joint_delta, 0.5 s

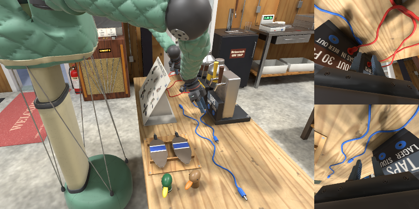R joints 84 40 -128 108 -139 66 -54, 714 -252 105, 38 -26 -89, 56 83 0, 30. L joints 67 44 -103 108 -141 84 -58, 697 241 114, 30 35 -89, -70 71 4, 30. Torso joints 942. Base. Camera 363 -1094 664, 10 85 -51, 99 -13 -2

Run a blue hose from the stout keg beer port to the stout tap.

R478606531482500505500500 L466389545445561628672500 B500500500
